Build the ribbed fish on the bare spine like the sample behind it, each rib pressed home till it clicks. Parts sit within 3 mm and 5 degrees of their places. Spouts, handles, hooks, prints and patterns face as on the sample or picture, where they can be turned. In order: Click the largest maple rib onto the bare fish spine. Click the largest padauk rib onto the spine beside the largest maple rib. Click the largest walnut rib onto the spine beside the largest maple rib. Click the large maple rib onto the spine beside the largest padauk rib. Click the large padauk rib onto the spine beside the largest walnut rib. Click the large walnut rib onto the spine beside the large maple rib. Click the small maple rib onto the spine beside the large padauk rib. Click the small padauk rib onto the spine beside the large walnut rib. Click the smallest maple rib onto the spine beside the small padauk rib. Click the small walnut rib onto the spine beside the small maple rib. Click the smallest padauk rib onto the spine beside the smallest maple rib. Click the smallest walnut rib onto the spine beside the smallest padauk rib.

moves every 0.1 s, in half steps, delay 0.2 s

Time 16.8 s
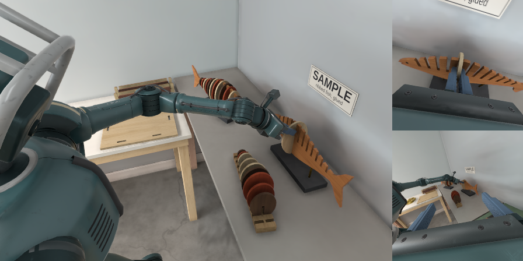C537 R534591259516508598599502484110e469635212 L570635425580556522527500404007e454602433

L500494498
L500492498
hold
hold
L500492500500500498510
L500492500500500498506
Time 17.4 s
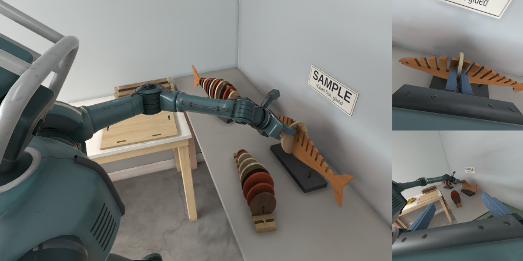C537 R534591260516508598599502484110e469635211 L570635425580556522527500404007e454601433

L498502500
hold
L496494500
L490474499
L486454497
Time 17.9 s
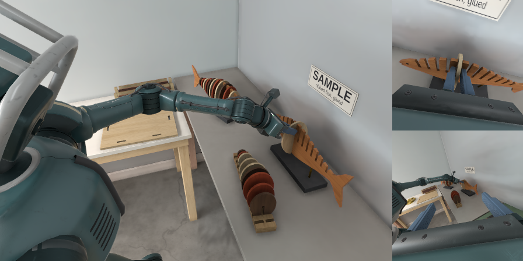C537 R534591259516508598599502484110e469635211 L570633424580555522527500404013e454601434

L482440493
L469446478502502500500
L447464451500504500500
L430482428500506500500
L425492419500510500500
